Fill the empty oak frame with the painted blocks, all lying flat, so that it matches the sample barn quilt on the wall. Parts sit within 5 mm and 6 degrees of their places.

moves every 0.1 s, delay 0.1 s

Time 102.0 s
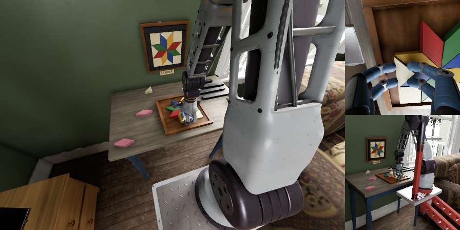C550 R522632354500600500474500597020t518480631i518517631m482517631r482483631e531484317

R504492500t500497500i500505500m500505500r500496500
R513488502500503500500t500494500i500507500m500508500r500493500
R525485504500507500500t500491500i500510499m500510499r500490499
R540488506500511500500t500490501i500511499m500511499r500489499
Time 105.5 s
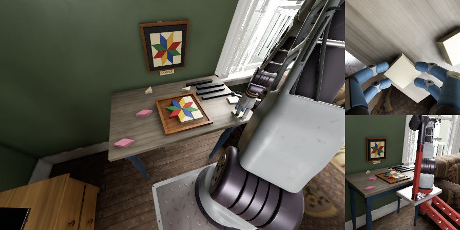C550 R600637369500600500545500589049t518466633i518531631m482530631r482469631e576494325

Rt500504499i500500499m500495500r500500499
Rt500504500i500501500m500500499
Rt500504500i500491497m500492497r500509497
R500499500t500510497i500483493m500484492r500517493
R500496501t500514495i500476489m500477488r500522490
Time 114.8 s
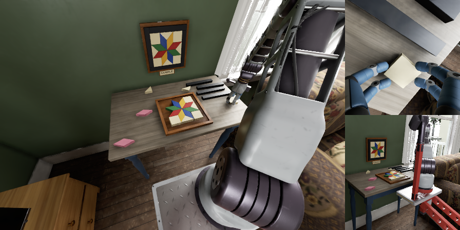C550 R601637398500600500565500576050t518465635i518532631m482532631r482468631e575506338

Rt500504497m500495500
Rt500504498i500500499m500495500r500501500
Rt500499501m500495500
Rt500502500i500494498m500495498r500505498
R500500500t500508498i500486495m500488494r500514494
R500497500t500515495i500479491m500481490r500521490
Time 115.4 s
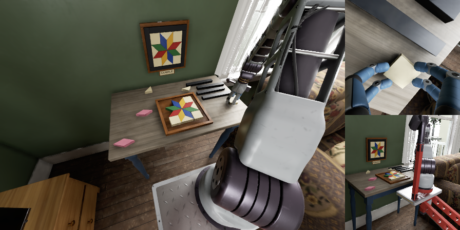C550 R601636398500600500565500576046t518467632i518530630m482527631r482471631e575506338

R500491500t500516494i500478490m500480489r500523489
R498482500m500480490
R495476499
R485476498499499500500
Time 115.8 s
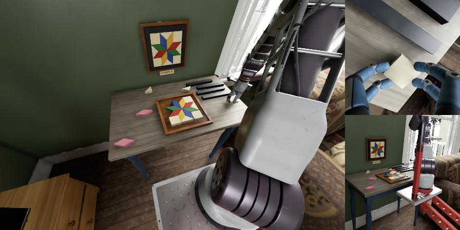C550 R601632398500600500565500576045t519468632i518529630m482526630r482471631e574503337

R473480497499498500500
R459488497500497500500
R448495495500497500500
R442499494500496501500
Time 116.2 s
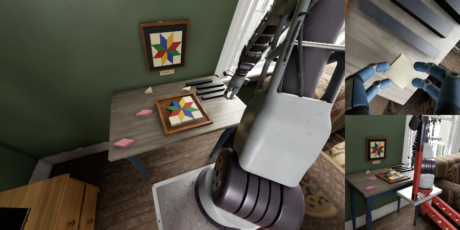C550 R589624397500600500563500578045t519469632i518529630m482526630r482471631e567497332

R439499493500496501500
R438500493500496500500
R438500493500496500500
R439500493500496501500
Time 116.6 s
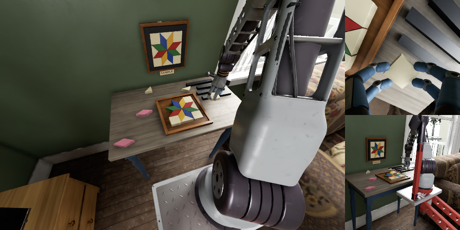C550 R563624393501600500558500581045t519469632i518529630m482526630r482471631e553492330

R439499493500496501500
R439500493500497501500
R438500493499497501500
R438500494499496501500
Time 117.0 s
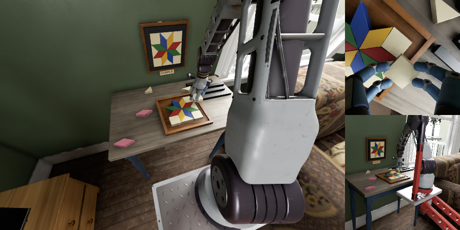C550 R536624390500600500554499584045t519468632i518529630m482526630r482471631e540490328

R439500494500496501500
R441501494500496500500
R444502494500497500500
R455503494500497501500
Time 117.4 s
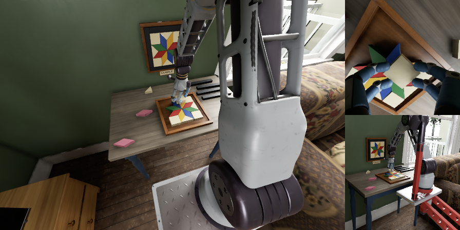C550 R509624387501600500549500587045t519468632i518529630m482526630r482471631e526491327

R467504496
R481504498500499501500
R492502499
hold
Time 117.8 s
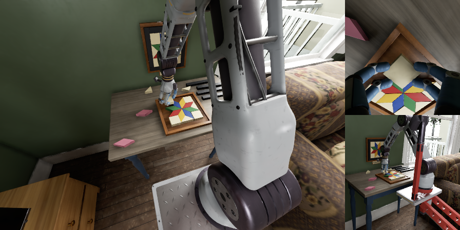C550 R494625385500600500546500589045t519468632i518529630m482527630r482471631e518492327

hold
hold
hold
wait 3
R500502501
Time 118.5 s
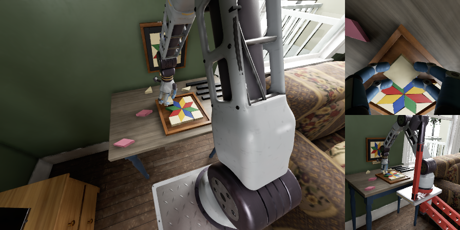C550 R494626385500600500546500589045t519468632i518529630m482527630r482471631e518493327

R499504501500499500500
R499507502
R500510502500499500500t499516492r501522490
R500511501
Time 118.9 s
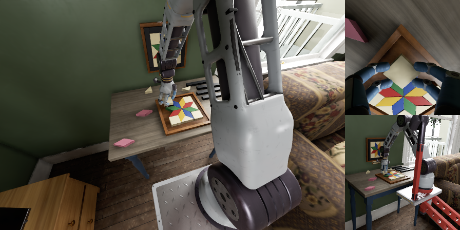C550 R494628385500600500545500589045t519468632i518529630m482527630r482471631e517494328

R500509500
R501507499
R502504499
R502502499
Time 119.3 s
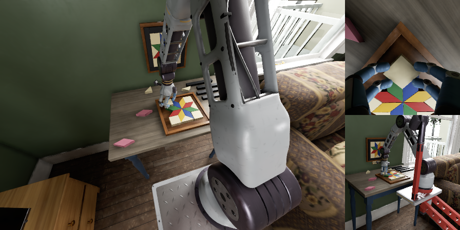C550 R494632385500600500545500589045t519468632i518529630m482527630r482471631e517496330

hold
R501501500
hold
hold
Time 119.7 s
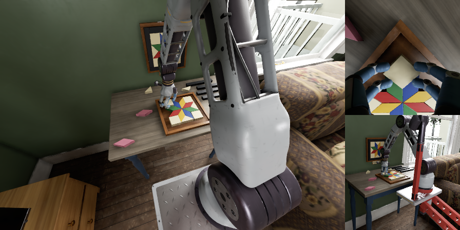C550 R494632385500600500545500589045t519468632i518529630m482527630r482471631e517496331

hold
Rt500508496i500488496m500489496r500512496
R500499500t500499500i500499500m500499500r500501500
Rt500499501i500501500m500501500r500499500
R500498500t500499502
R499495501500499500500t500499503i500502500m500502500r500498500
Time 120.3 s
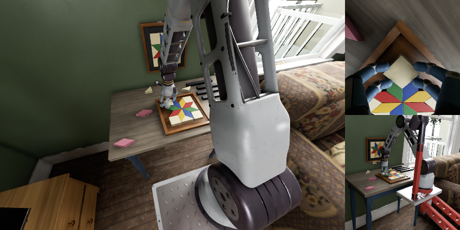C550 R494632385500600500545500589046t519468632i518529630m482527631r482471631e517496330

R497492503500496500500t500496505i500505504m500506502r500494504
R490489510500488500500t500497503m500507504r500495504
R482486519501477500500t500499500
R473489530501465500500t500501497
